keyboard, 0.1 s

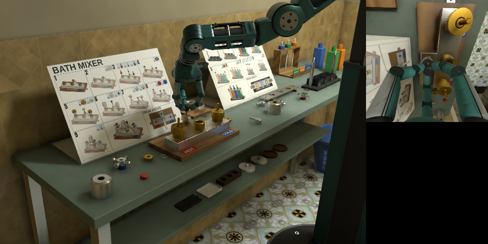R 15 414 1151, 0 100 0, 30 0 -96, 16, tips 0 -14 151, 17 10 152, -14 8 151. Base. Camera 526, 0 38 92, 100 -1 0

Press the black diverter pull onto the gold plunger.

> r1 x16 thumb 0 -13 9 index 18 11 14 middle -17 10 14
